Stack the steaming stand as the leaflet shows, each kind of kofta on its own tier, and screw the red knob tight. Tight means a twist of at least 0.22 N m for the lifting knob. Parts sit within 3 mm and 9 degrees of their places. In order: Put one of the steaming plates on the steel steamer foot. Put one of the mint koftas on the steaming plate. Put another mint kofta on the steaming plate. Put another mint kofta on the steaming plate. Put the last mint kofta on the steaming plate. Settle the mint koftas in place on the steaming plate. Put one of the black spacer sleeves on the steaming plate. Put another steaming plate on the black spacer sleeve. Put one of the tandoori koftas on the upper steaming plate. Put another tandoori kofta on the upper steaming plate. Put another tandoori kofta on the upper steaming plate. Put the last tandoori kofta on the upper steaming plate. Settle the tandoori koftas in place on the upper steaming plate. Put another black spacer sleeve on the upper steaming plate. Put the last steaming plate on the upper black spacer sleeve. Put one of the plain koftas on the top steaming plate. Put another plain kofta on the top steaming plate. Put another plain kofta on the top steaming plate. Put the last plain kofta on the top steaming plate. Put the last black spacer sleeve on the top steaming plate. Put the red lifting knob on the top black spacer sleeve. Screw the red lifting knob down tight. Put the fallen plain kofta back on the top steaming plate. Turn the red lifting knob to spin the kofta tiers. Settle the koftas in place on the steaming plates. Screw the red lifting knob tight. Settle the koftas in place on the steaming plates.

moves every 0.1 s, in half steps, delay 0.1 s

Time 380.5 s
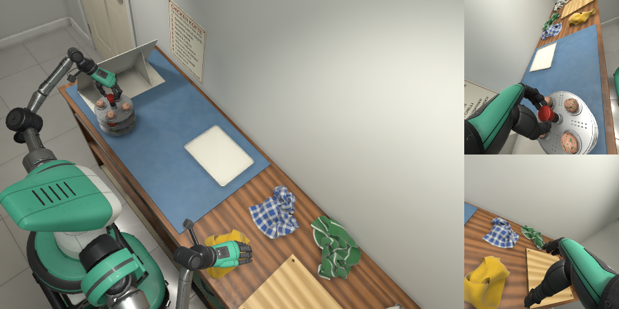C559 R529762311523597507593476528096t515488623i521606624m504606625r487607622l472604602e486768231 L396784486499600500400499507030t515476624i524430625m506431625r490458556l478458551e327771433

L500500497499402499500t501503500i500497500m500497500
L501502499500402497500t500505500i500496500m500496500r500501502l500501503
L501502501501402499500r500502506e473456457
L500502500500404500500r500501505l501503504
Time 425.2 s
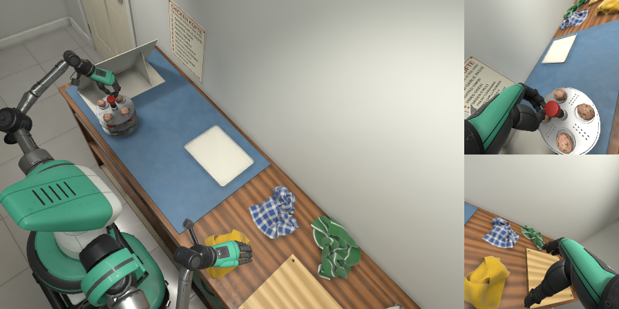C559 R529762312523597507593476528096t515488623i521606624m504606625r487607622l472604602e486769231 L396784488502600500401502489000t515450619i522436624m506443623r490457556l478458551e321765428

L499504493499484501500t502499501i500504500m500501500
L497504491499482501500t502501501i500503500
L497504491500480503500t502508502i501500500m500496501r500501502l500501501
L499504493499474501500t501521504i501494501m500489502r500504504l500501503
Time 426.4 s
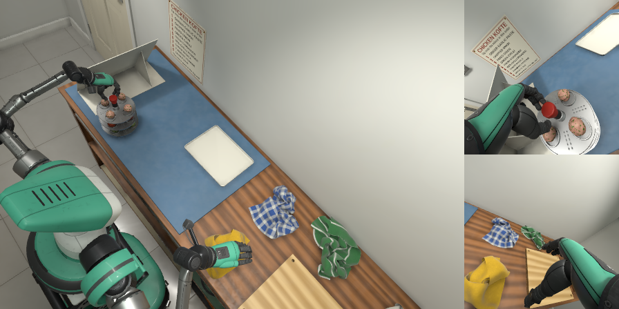C559 R529761311523597507593476528096t515488623i521606624m504606625r487607622l472604602e486769231 L395784486500600500424500435032t515475625i524425626m506432626r490460566l478461560e314754417

Lt500492498i499507499m500505498r500500497l501500497
hold
Lt500494499i499507499m500503499r500500497l501499497
Lr500500497l501499497
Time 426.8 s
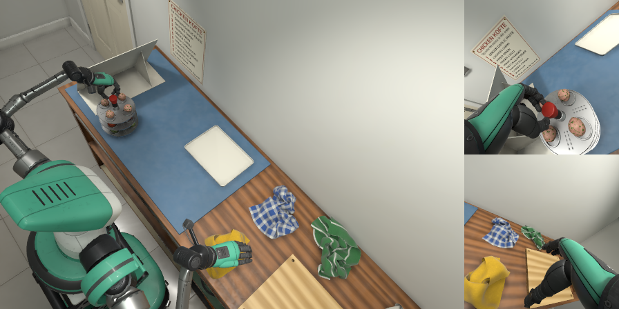C559 R529762311523597507593476528096t515488623i521606624m504606625r487607622l472604602e486769231 L395784486500600500424500435022t515469623i523427626m506436624r490460563l479461557e314754417

Li500507499m500501500
L499498499500502500500t501494499i500509499m500502500r500500497l500500498
L500500500500506500500t501488496i499512497m500505498r500500497l500500498
L500500500500514500500t502485495i499514497m500506498
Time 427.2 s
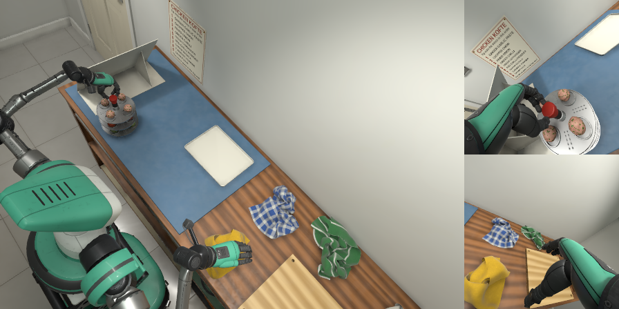C559 R529761311523597507593476528096t515488623i521606624m504606625r487607622l472604602e486769231 L395784486500600500423500436020t515467623i524427626m506438624r490460560l479460554e314754417

L500500500501520499500t502484495i498516497m500507498r500499498l500499498
L499498499501526499500t502485495m500504499r500499498
L500498497500530500500i499516496m500503499
L501500499499530501500i499518496r499499499l500499499
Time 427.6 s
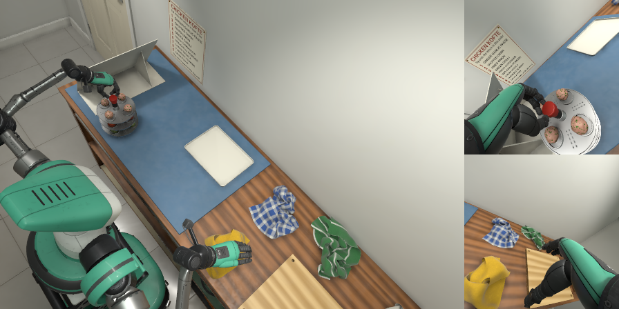C559 R529761312523597507593476528096t515488623i521606624m504606625r487607622l472604602e486769231 L395784487501600501415501447013t515464623i523426626m506445622r490459557l479459552e314756418

L502500496500530500500t502490496i499519495
L500500494500530500500r500499499l500499499
L500500494500530500500r500499499
L500502494499530501500
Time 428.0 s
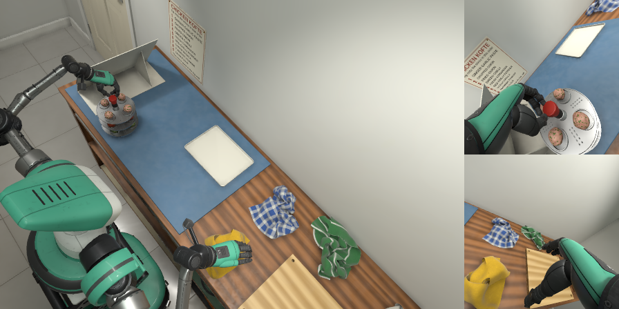C559 R529761312523597507593476528096t515488623i521606624m504606625r487607622l472604602e486769231 L396784487501600500406501465008t514460621i523429626m506446621r490458556l478458551e316759422

L500502494499524501500t503492498i499516496r500499499
L497502494499516501500
L497502494500512500500t503490497i500513497m500501500
L499502493501512501500
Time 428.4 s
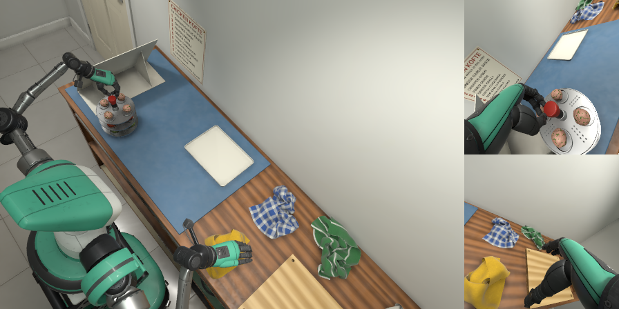C559 R529762312523597507593476528096t515488623i521606624m504606625r487607622l472604602e486769231 L396784488501600500403501478005t514459621i523432625m506446621r490457556l478458551e319762425

L499502493500512503500
L497502494499510501500t503491496i499513497m500502500
L499504496499512501500t504491497m500503500
L499504496499514501500
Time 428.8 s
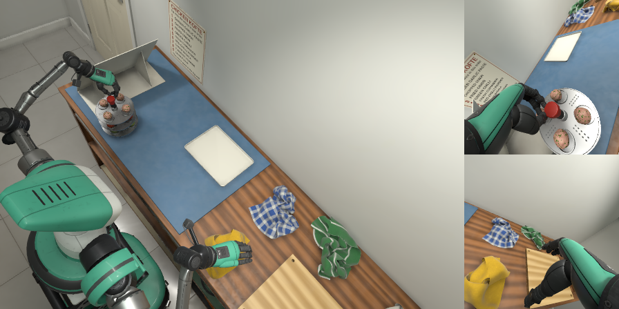C559 R529762312523597507593476528096t515488623i521606624m504606625r487607622l472604602e486769231 L396784488501600500401501484000t513456620i523435625m506446622r490457556l478458551e320764426

Lt504491497i499511498m499504499
Lt503490496
Lm499505498
Lt504490496i499509497
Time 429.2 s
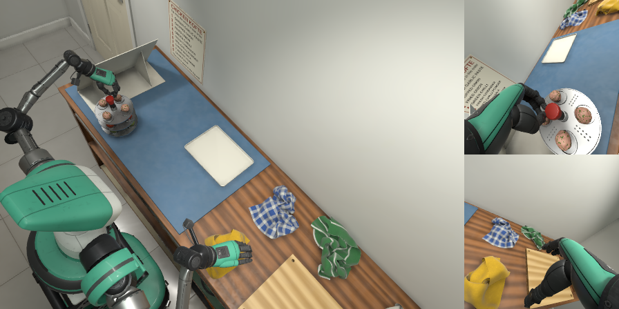C559 R529762312523597507593476528096t515488623i521606624m504606625r487607622l472604602e486769231 L396784488501600500401501489000t513455620i523440624m505447622r490457556l478458551e321765428

hold
Lt503492497i499507498m500504499
L497504494499494501500t503495499i500505499m501503500
L497504494499486501500t502498500i500503500m500502500
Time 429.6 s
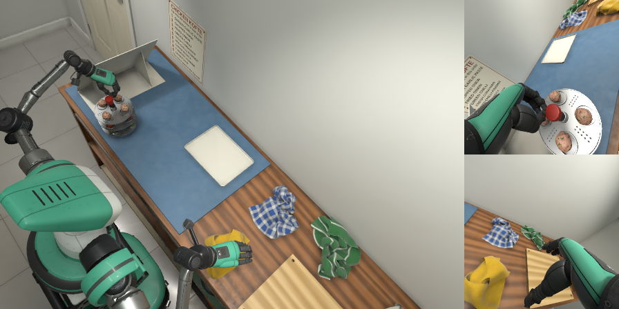C559 R530762311523597507593476528096t515488623i521606624m504606625r487607622l472604602e486769231 L396784487501600500401501489000t515453620i522443624m505447623r490457556l478458551e321766428

L497502494501480501500t501505501i501498500m501497500r500501502l500501501
L497502494501474501500t501518503i501489501m500487501r500501504l501502505
L497504494499452501500t501527504i501484501m501481501r500502508l501502508
L497502494497432500500t501529504i500485501m500483501r500501505
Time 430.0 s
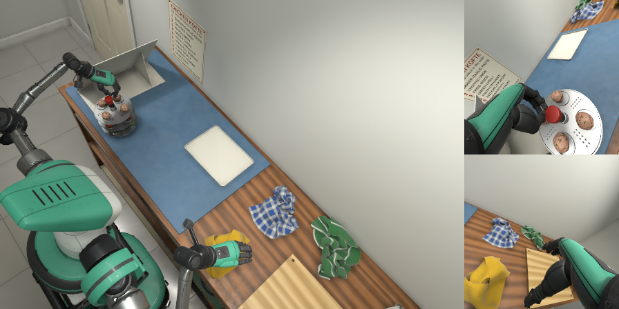C559 R529762312523597507593476528096t515488623i521606624m504606625r487607622l472604602e486769231 L396784487501600500403501474004t513457620i524437624m506439624r490458559l479460553e319762425

L497502494499430499500t503527503m500490501
L497502491500444500500t504509502i500503500m500504500r500500504l500500502
L500502492500468500500t505500502i500504500m500504500
Lt503495500i500504500m500505500
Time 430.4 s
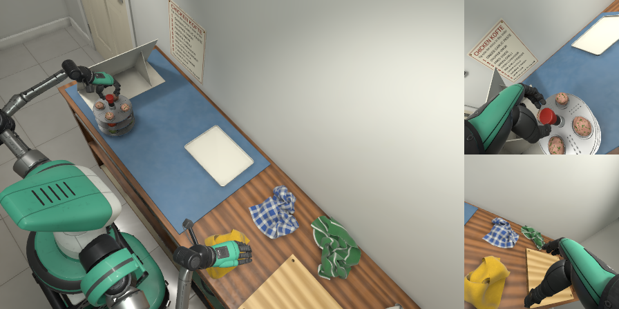C559 R529761311523597507593476528096t515488623i521606624m504606625r487607622l472604602e486769231 L395784486500600500423500437038t513482624i524428625m506429625r490460565l479461559e314755418

Lt502497500i500504500m500503500
Lt502493499i500501500m500501500r500500499
L501500499500502500500t502489498i500502499m500502499r500500497l500500498
Lt502487498m500502499l501500497
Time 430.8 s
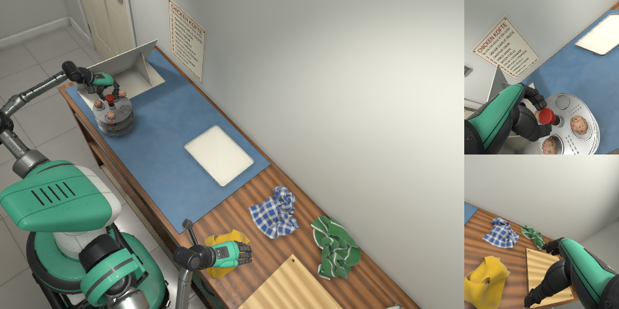C559 R529761311523597507593476528096t515488623i521606624m504606625r487607622l472604602e486769231 L395784486501600500424501435034t513481625i524432625m506433625r490459566l479461560e314753417

Li500502500r500500497
Li500501500r500500497l501499497
hold
Lt503487498i500501500m500502500r500500497l500500498
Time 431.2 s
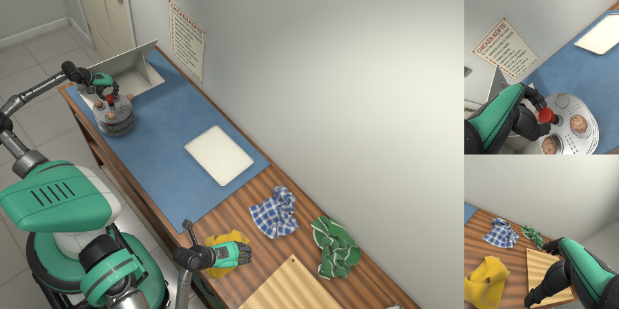C559 R529761311523597507593476528096t515488623i521606624m504606625r487607622l472604602e486769231 L395784486501600500424500436029t513478624i524434625m506434624r490460562l479460556e314753417

L503498503500504500500t503480495i499504499m500505498r500500497l500500498
L503498503500512500500t504477494i499506499m500506498l500500498
L504500504500520500500t503476493i499508498m499508497r499499497l500499498
L504500504501526499500t503477494l500499498
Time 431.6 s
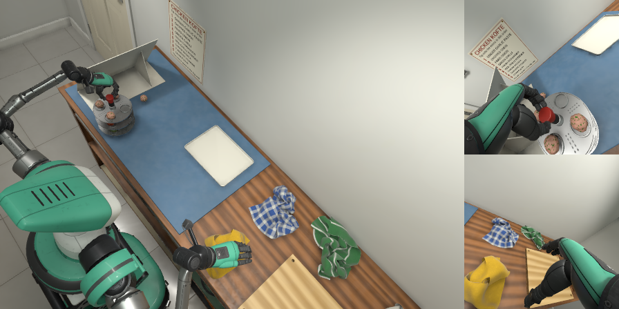C559 R529761311523597507593476528096t515488623i521606624m504606625r487607622l472604602e486769231 L395784486500600500420500439027t514476624i523434625m506435624r491460559l479460553e314754417

L503500503501528499500t502477494
L503500503500530500500t500477494r500499499l500499499
L504500504500530500500m501506498
L504500504500530500500
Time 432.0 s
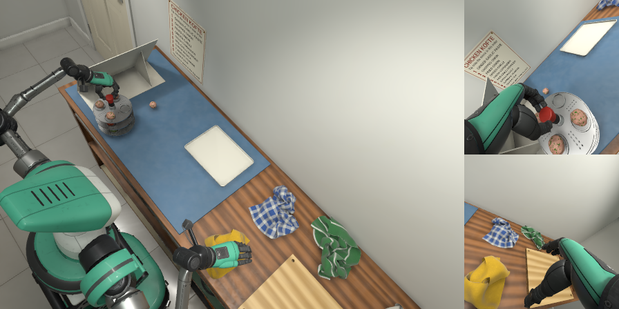C559 R529761311523597507593476527096t515488623i521606624m504606625r487607622l472604602e486769231 L395784486500600500410500456026t518477625i523434625m505437624r490458557l478458552e315757419

L503500503501530499500t496476493m500505498r500499499l500500499
L504500502501530499500
L503500503500524500500t492476493m500504498r500499499
L504500504500516500500
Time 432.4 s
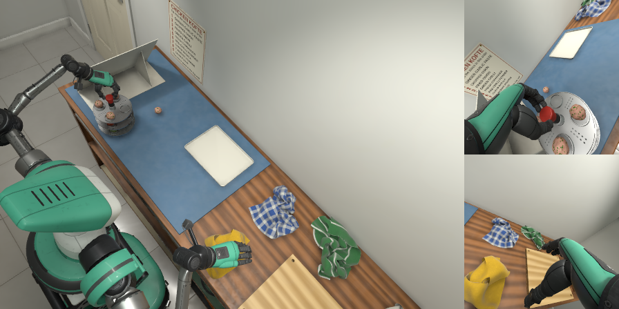C559 R529761311523597507593476527096t515488623i521606624m504606625r487607622l472604602e486769231 L395784486501600500404501474026t520476625i523434625m505437624r490458556l478458551e317760423

L503500503500512500500
L503500503500512500500t491477493
L503500503500512500500
L503500503501510499500t490478493
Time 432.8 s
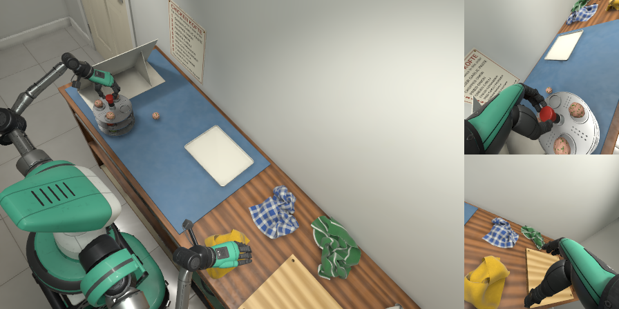C559 R529761311523597507593476527096t515488623i521606624m504606625r487607622l472604602e486769231 L395784486500600499402500481026t518476624i523433625m506437624r490457556l478458551e319762425

L503500503501508499500
L503500503500508500500
L503500503500508500500
Lt491478493
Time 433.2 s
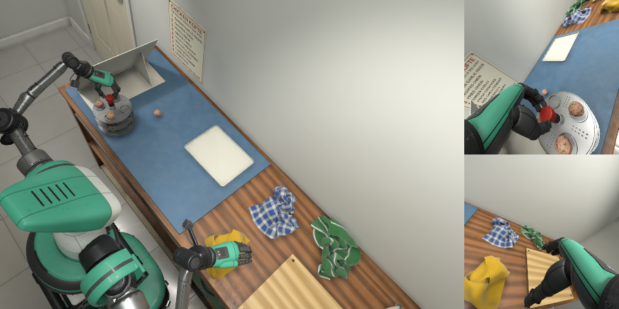C559 R529761311523597507593476527096t515488623i521606624m504606625r487607622l472604602e486769231 L395784486501600499401500486025t513475624i523433625m506437624r490457556l478458551e319763426

L503500503500506500500t499479494i499511497m500506498
L503500500500506500500t505483496i499512497
Lt510487498i498513497m500505499
Li498513496m500505499
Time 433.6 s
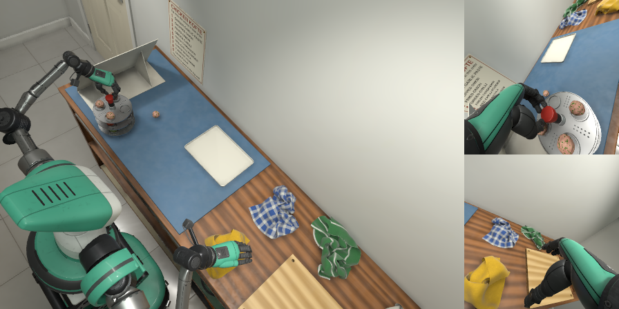C559 R529761311523597507593476527096t515488623i521606624m504606625r487607622l472604602e486769231 L395784487501600500401501489015t504467622i524435625m506440623r490457556l478458551e320764427

Lt511485497i498514496m500505499
Lt512484497
hold
L500502497500498500500t509489498i498509497m500503499
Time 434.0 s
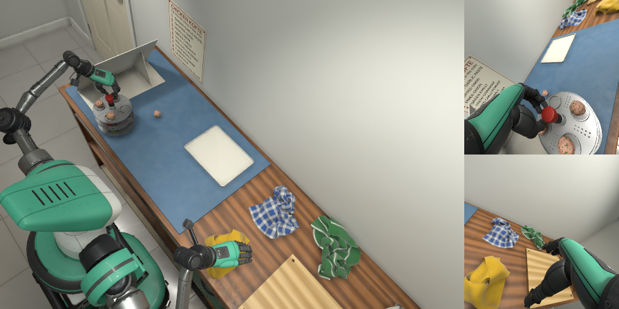C559 R529761311523597507593476528096t515488623i521606624m504606625r487607622l472604602e486769231 L395784487501600500401501490015t505468623i525435625m506441624r490457556l478458551e321765427

L502502496500490500500t502497499i499503499m500501499
L504500493499474501500t499501500i500499500m500499500
L503500492497444500500t500501500m500498500
L502502493497420500500t502502500i500497500m500497500
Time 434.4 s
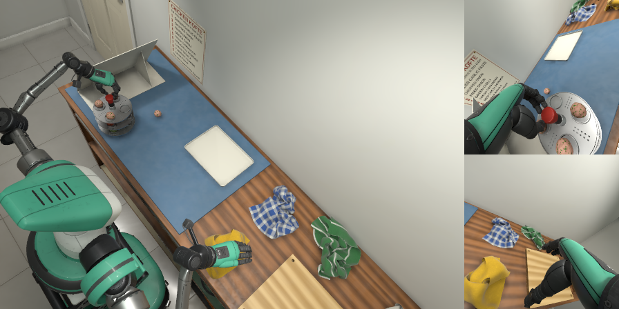C559 R529761312523597507593476528096t515488623i521606624m504606625r487607622l472604602e486769231 L395784487500600500403500478017t502469622i524435625m506440623r490457556l478458551e319763426

L500502494499422499500t504503500i500497500m500497500
L502500496500440500500t505501501i500499500m500499500
L503500497501468499500t506499501i500502500m500501500
Lt506498501
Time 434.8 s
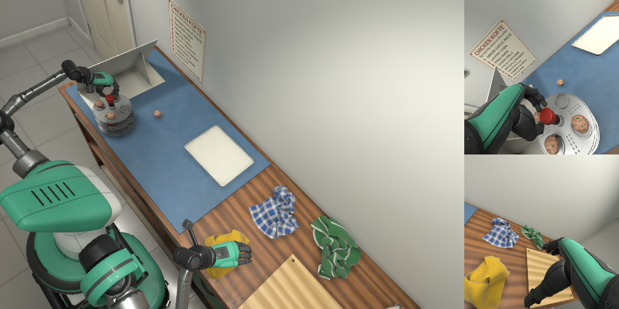C559 R529761311523597507593476527096t515488623i521606624m504606625r487607622l472604602e486769231 L395784486500600500423500436023t500473622i524432625m506437624r490457556l478458551e314754417

L504500499500500500500t507497501
Lt508496501
L503502497
L503502497t508495500
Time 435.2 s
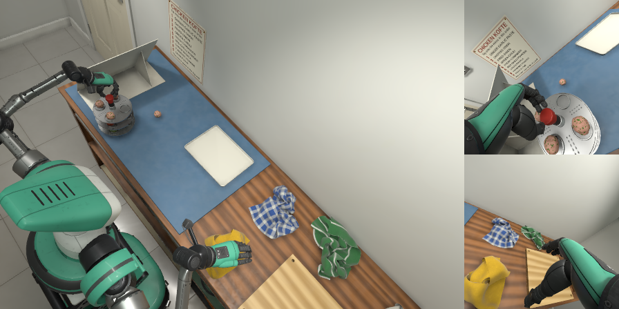C559 R529761311523597507593476528096t515488623i521606624m504606625r487607622l472604602e486769231 L395784486500600500424500435022t501473623i524434625m506438624r490457556l478458551e314753417

Lt509495500
Lt509494500
L506502497499502499500
Lt516498501i499503500m500497501r500503510l501503509
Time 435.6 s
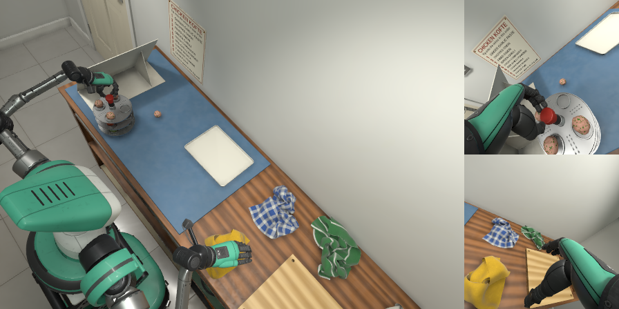C559 R529761311523597507593476528096t515488623i521606624m504606625r487607622l472604602e486769231 L395784486500600500424500435021t503472623i524434625m506438624r490457556l478458551e314753417

L506502497500506500500t513499502i499504501
L506502497500512500500t511500501i500504500
L504504499500520500500t507493500i499502499m500502500
L503504497499526499500t507484497i499505498m500506499r500499498l500499498
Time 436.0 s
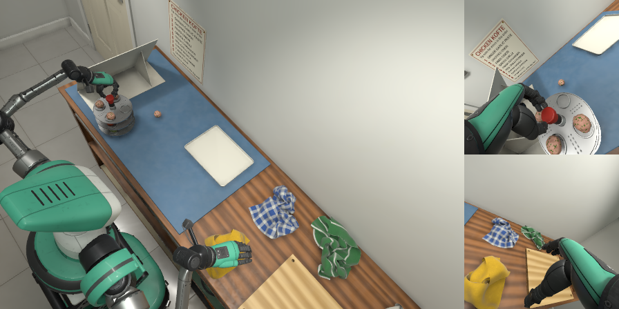C559 R529761311523597507593476528096t515488623i521606624m504606625r487607622l472604602e486769231 L395783487500600501420501440024t507475624i524436626m506435625r490460565l479461559e314754417

L503502497499528499500t508475493i499508497m499509497r500500497l501500497
L506502497500530500500t507476493i499509497l501500497
L506502497500530500500t506477493i499512496m500506497r500500497l501499498
L506502497500530500500m500504498r500500497l501500498
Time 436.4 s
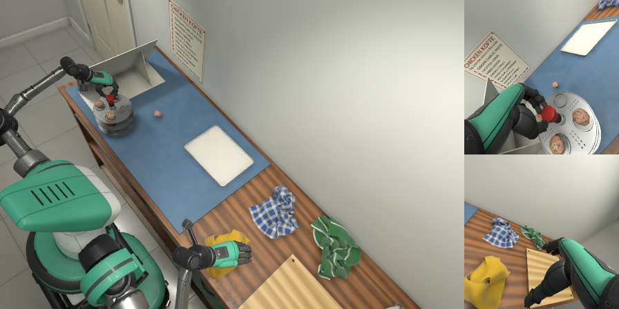C559 R529761311523597507593476528096t515488623i521606624m504606625r487607622l472604602e486769231 L394784487500600500410500456019t509472624i524434626m506441623r490460563l479461556e315757420

L504502499500530500500t503478493m500503499l500500498
L504502499500530500500t501478493r500500497l500500498
L503502497500522500500t503481495i498514496l500500498
L503502494500516500500t510485496i498512497m500503500r500499497l500499498
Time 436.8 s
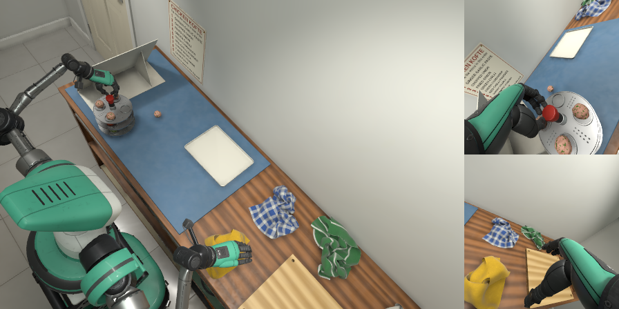C559 R529761312523597507593476527096t515488623i521606624m504606625r487607622l472604602e486769231 L395784487501600500403501474008t506463621i524435625m506444622r490460559l479460554e318761423

L502500493499512501500
L499502493499512501500t511490497i498513497m500504499l500499499
L499502493499510501500t510489497r499499499l500499499
L500504494500510500500
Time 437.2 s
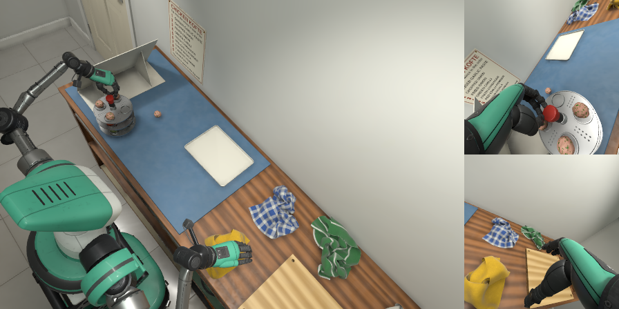C559 R529761311523597507593476527096t515488623i521606624m504606625r487607622l472604602e486769231 L395784487501600500402501481003t507458620i524436626m506446622r490459557l479459552e319763426

L499504496499514501500t509488497i498515496m500504499r499499499l500499499
L497506494499514501500
hold
Lt509488496i498515495m500506497r500498499
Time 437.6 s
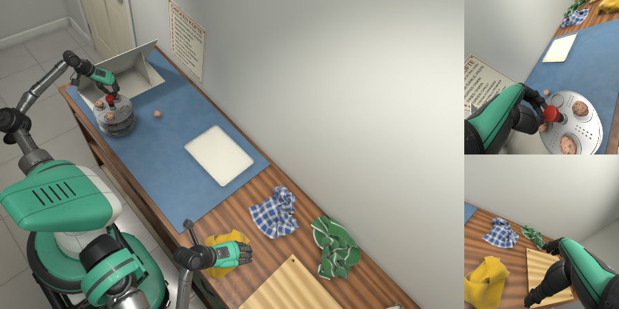C559 R530762311523597507593476528096t515488623i521606624m504606625r487607622l472604602e486769231 L395783487501600500401501489001t508457621i524437626m506446623r490458556l478458551e321765427

hold
L497506497499502501500
hold
hold
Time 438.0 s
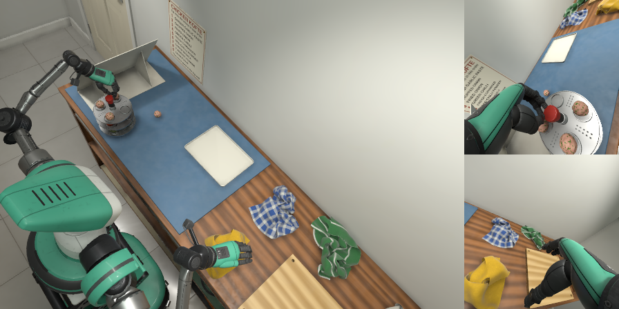C559 R529762311523597507593476528096t515488623i521606624m504606625r487607622l472604602e486769231 L395783487501600500401501489000t509457621i524437626m507446623r490457555l478458551e321765427

L497506494
Lt508489497i498514496m499505498
L497506494499494501500t508492498i499513496m499504499
L497506494499488501500t507494499i499512497m499503499
